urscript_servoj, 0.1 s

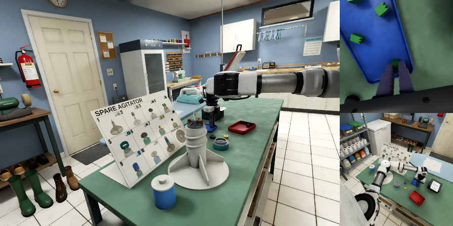R joints -43 92 100 89 88 80 -58, 802 -6 26, 0 0 -100, 22 -97 0, 10. Torso joints 682. Base. Camera 155 719 403, 80 -53 -29, -57 -81 -9
servoj([-0.7533, 1.6128, 1.7478, 1.5503, 1.5289, 1.3937, -1.0146])
rq_move(232)
set_torso([0.682])
set_base([0.000, 0.000, 0.0000])

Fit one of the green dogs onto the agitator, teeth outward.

servoj([-0.7585, 1.6061, 1.7212, 1.5544, 1.5372, 1.4196, -1.0157])
rq_move(238)
set_torso([0.685])
set_base([0.000, 0.000, -0.0001])
